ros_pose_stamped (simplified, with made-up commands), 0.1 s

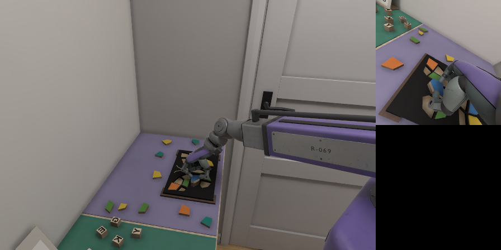R 610 93 32, -20 9 -98, 81 57 -11, 6, tips 18 27 105, 18 66 106, 7 32 70, -8 28 64, -17 31 57. Base. Camera 93 599 650, 66 -59 -47, -65 -76 2
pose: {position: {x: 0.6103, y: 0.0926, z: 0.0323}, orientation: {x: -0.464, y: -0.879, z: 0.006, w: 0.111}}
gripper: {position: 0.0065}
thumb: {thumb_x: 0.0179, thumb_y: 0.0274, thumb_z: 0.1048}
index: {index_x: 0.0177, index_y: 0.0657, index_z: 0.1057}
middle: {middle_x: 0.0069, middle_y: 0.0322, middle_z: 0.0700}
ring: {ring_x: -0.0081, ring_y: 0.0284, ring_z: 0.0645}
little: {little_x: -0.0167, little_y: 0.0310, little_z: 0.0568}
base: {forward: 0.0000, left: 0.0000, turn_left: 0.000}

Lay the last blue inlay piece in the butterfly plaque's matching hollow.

pose: {position: {x: 0.6106, y: 0.0923, z: 0.0304}, orientation: {x: -0.463, y: -0.879, z: 0.008, w: 0.110}}
gripper: {position: 0.0000}
thumb: {thumb_x: 0.0177, thumb_y: 0.0320, thumb_z: 0.1024}
index: {index_x: 0.0188, index_y: 0.0577, index_z: 0.1021}
middle: {middle_x: 0.0069, middle_y: 0.0322, middle_z: 0.0706}
ring: {ring_x: -0.0082, ring_y: 0.0287, ring_z: 0.0634}
little: {little_x: -0.0160, little_y: 0.0311, little_z: 0.0584}
base: {forward: 0.0001, left: 0.0000, turn_left: 0.000}
